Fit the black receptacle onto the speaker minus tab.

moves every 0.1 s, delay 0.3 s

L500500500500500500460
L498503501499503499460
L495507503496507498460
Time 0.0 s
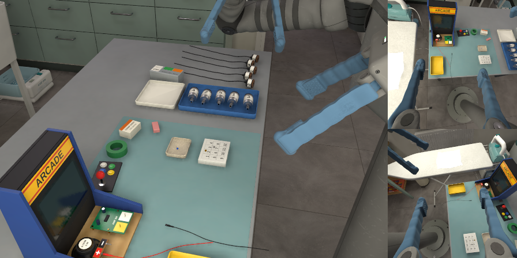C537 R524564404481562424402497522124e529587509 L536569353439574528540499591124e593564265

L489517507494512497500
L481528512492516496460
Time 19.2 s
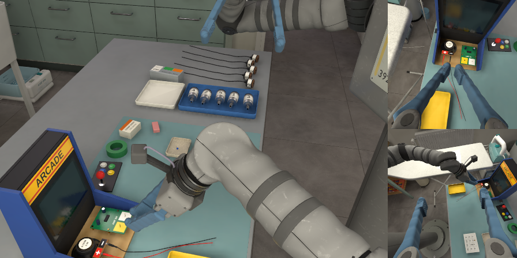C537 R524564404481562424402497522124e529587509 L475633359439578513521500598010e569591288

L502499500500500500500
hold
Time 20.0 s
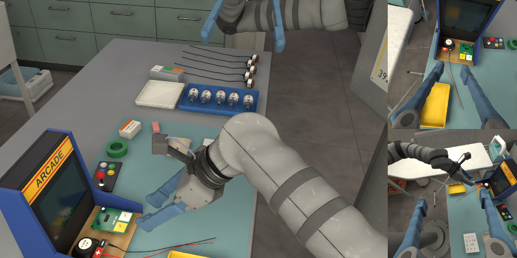C537 R524564404481562424402497522124e529587509 L481628358437577514521500598040e572589284

L477523502499500498500
L467535503499500497500
L462545503499500497500
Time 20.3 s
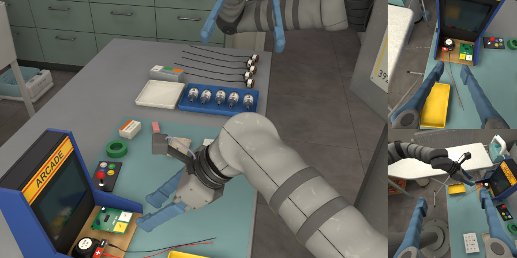C537 R524564404481562424402497522124e529587509 L480628358437577514521500598040e572589284

L462550504499500497500
L467548503499500497500
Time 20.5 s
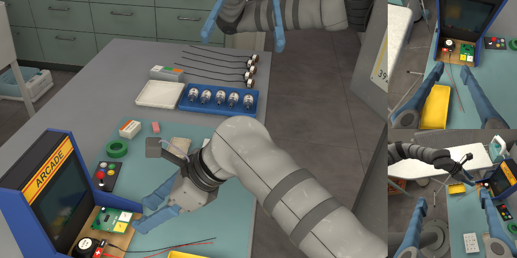C537 R524564404481562424402497522124e529587509 L477631359438577514521500598039e571590286

L474544503
L482534502500500499500
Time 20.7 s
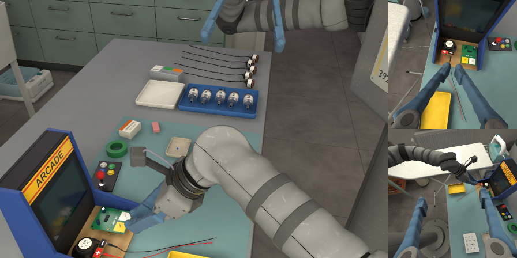C537 R524564404481562424402497522124e529587509 L470639359440579513521500598010e567594292

L489525502
L493518501
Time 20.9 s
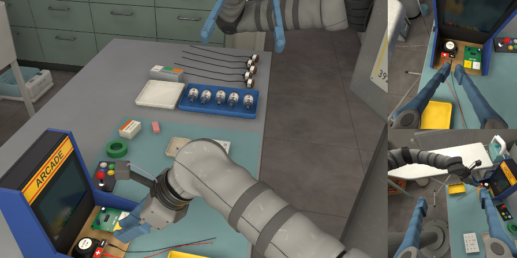C537 R524564404481562424402497522124e529587509 L466646359442580513521500598010e565596295

L495513501
L497510500
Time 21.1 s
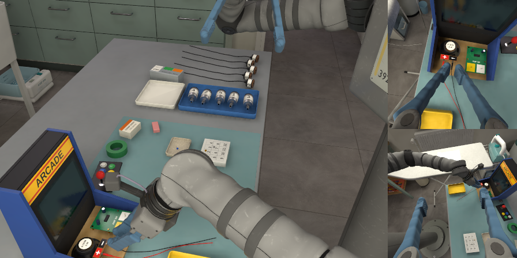C537 R524564404481562424402497522124e529587509 L462652360443581513521500598010e564598298

L498507500
L499505500
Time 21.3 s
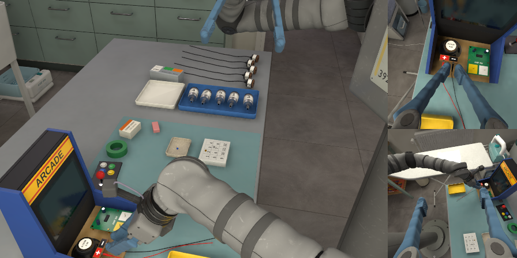C537 R524564404481562424402497522124e529587509 L461655360443581513521500598010e564600300

hold
hold
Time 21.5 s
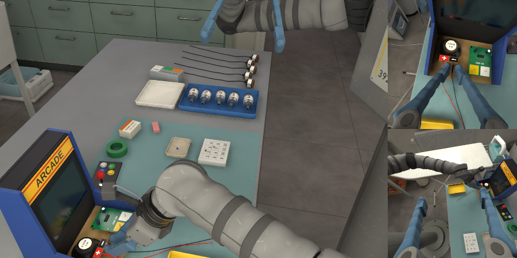C537 R524564404481562424402497522124e529587509 L460657360443581513521500598010e564601301

L500500500500500500490
hold
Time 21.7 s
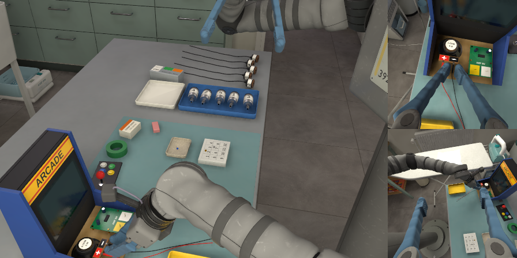C537 R524564404481562424402497522124e529587509 L460658360443581513521500598010e564602301

L500500500
hold
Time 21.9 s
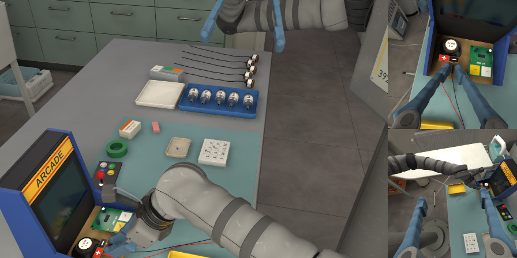C537 R524564404481562424402497522124e529587509 L460658360442581513521500598010e564602301

hold
hold
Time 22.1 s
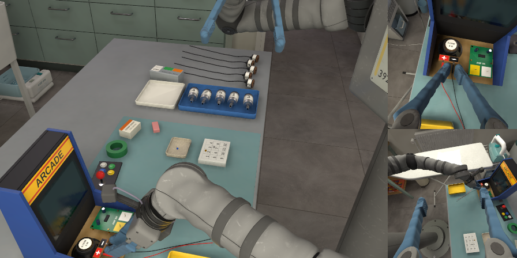C537 R524564404481562424402497522124e529587509 L460658360443581513521500598003e564602301

L500500500499500497500
L500499499498500494500
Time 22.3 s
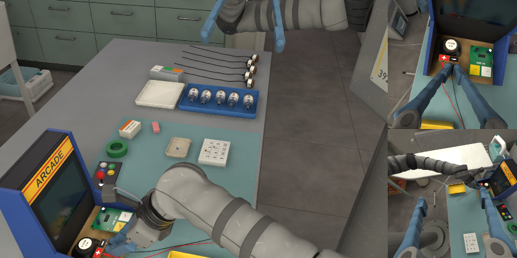C537 R524564404481562424402497522124e529587509 L460658360443581513521500598003e564602301

L500499499498500490500
L501498499497500488500
L501497499497499486500
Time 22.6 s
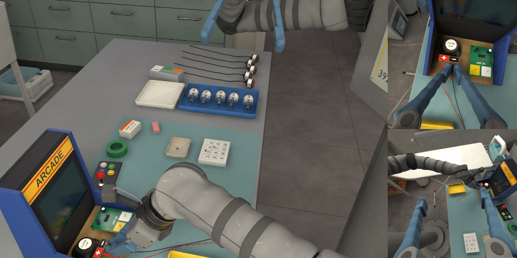C537 R524564404481562424402497522124e529587509 L460658360444582512522500598003e563601302

L501497500496499485500
L500497500497499486500
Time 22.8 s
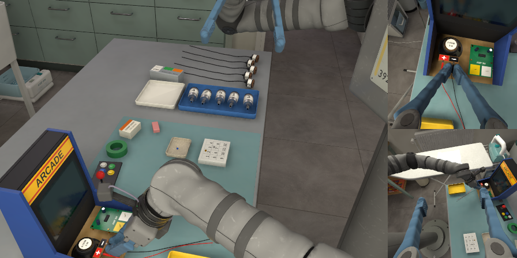C537 R524564404481562424402497522124e529587509 L460658360447584512522500598003e562599303

L500497500498500489500
L500498500499500493500
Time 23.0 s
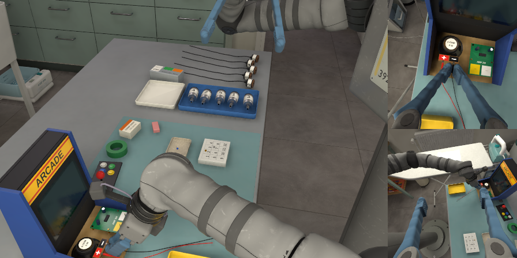C537 R524564404481562424402497522124e529587509 L460658360454588510522500598003e559596305

hold
hold
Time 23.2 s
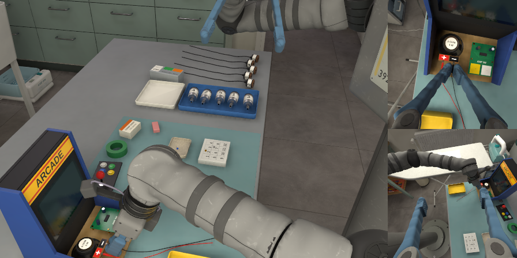C537 R524564404481562424402497522124e529587509 L461657360462592508521500598003e555593309

hold
hold
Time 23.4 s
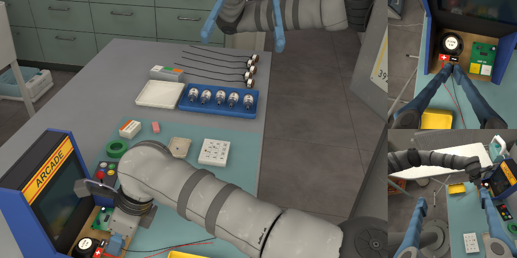C537 R524564404481562424402497522124e529587509 L461657360466594508521500598003e554591311

L498500500
L497501500
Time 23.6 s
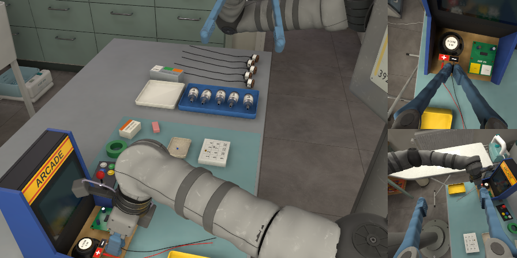C537 R524564404481562424402497522124e529587509 L461657360468594507521500598003e553591312

L496501500
L495502501
L494502501
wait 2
L495502500
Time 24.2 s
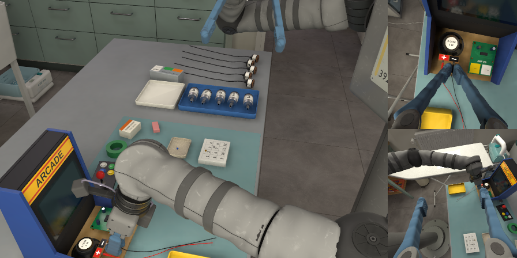C537 R524564404481562424402497522124e529587509 L461657360468594508521499598003e553591312

L498501500
L501500499
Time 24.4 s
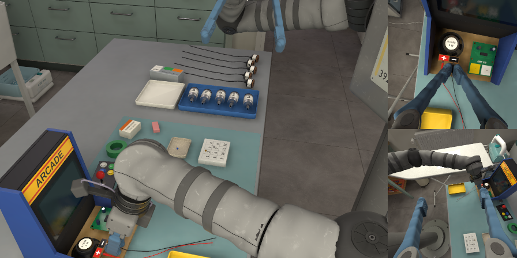C537 R524564404481562424402497522124e529587509 L461657360468594507521499598003e553591312

L502500499
hold
hold
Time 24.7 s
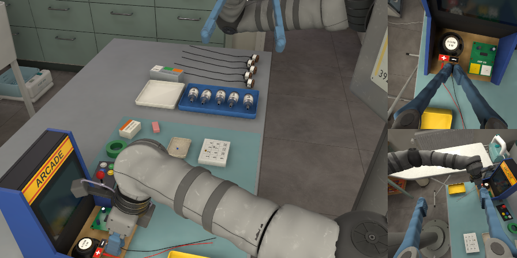C537 R524564404481562424402497522124e529587509 L461657360468594507521499598003e553591312

hold
hold
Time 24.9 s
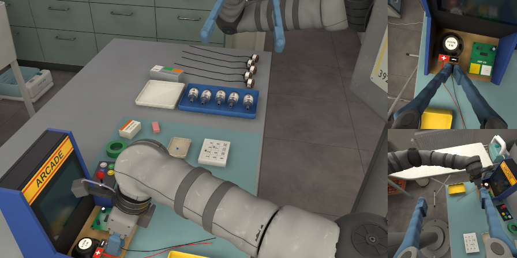C537 R524564404481562424402497522124e529587509 L461657360467594507521500598003e553591312

L501500500
L500500500499500499510
L500500500499500499504
L500500500500500500500
L500497499501500503500
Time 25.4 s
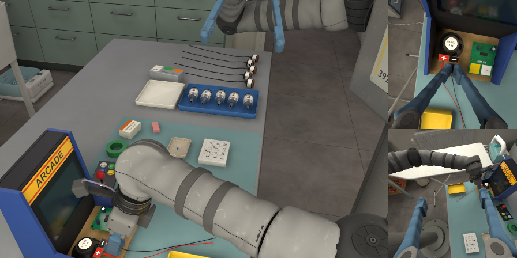C537 R524564404481562424402497522124e529587509 L461657360467594508521500598003e553591312

L500492499501500506500
L503484499502500508500
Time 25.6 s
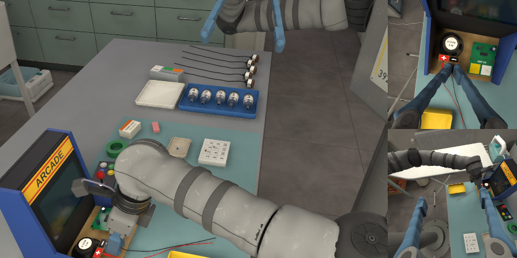C537 R524564404481562424402497522124e529587509 L461657360468594507521500598003e553590312

L506475500502500510500
L513466499503500511500
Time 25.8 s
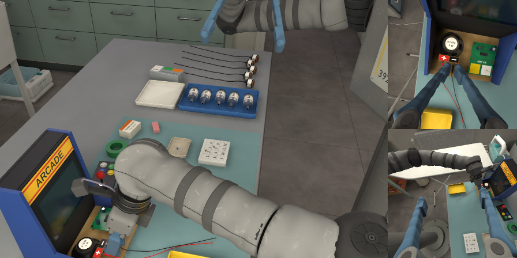C537 R524564404481562424402497522124e529587509 L461657360467594507521500598010e553591312

L520459499503500511500
L529454498503500511500
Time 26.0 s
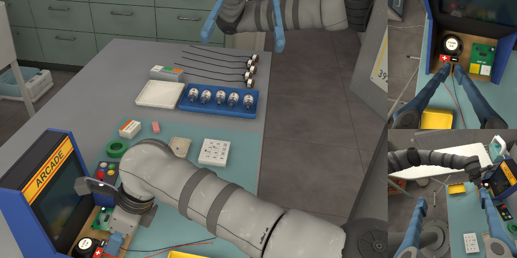C537 R524564404481562424402497522124e529587509 L461655360463593508521500598010e555591309

L536453497503500511500
L539457496503500511500
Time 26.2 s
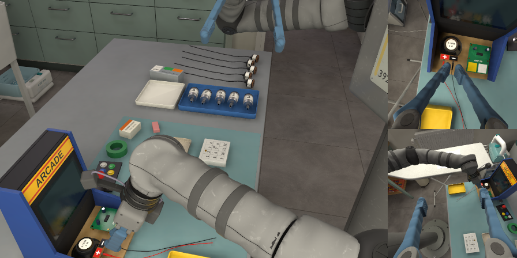C537 R524564404481562424402497522124e529587509 L462650360458590509521500598010e557591304

L538463496503500511530
L530472497502500510500
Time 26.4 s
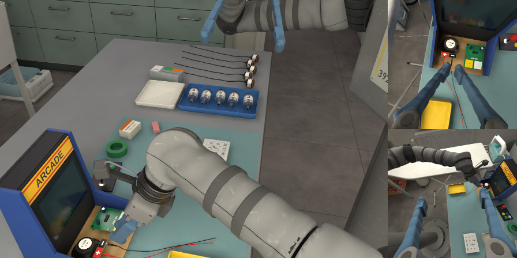C537 R524564404481562424402497522124e529587509 L466643360452587510521500598010e560589298

L521481498502500508500
L512490499501500506500
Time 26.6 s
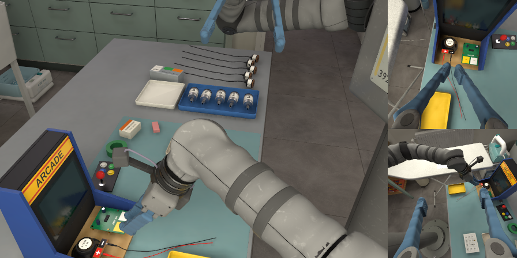C537 R524564404481562424402497522124e529587509 L472636359446583511521500598010e565588291

L505496499501500503500
L502499500
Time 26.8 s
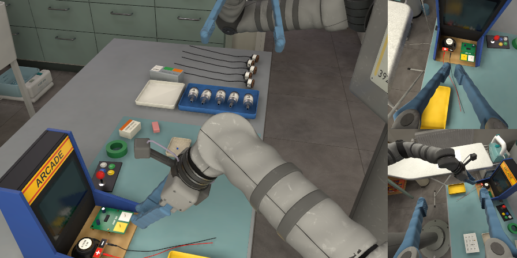C537 R524564404481562424402497522124e529587509 L478630359441580513521500598010e569587286

hold
hold
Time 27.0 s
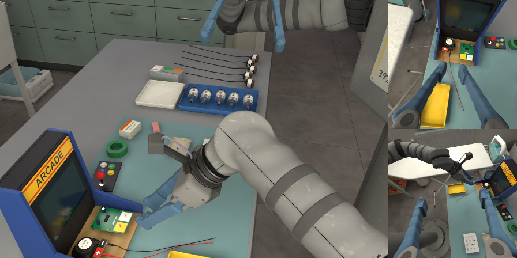C537 R524564404481562424402497522124e529587509 L480628358437577513521500598040e572588284

hold
hold
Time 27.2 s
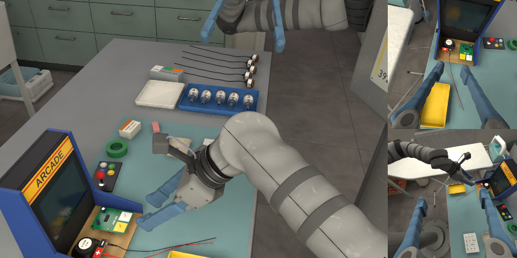C537 R524564404481562424402497522124e529587509 L481628358437576513521500598040e572588284

hold
hold
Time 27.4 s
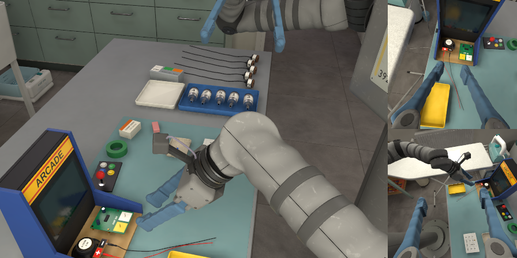C537 R524564404481562424402497522124e529587509 L481628358437576513521500598040e572588284

hold
hold
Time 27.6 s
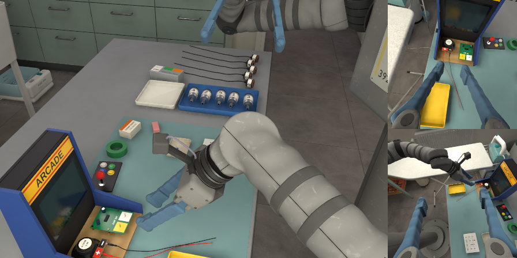C537 R524564404481562424402497522124e529587509 L481628358437577513521500598040e572588284

hold
hold
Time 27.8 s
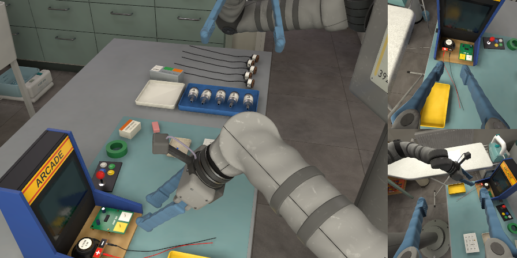C537 R524564404481562424402497522124e529587509 L481628358437577513521500598040e572588284

done
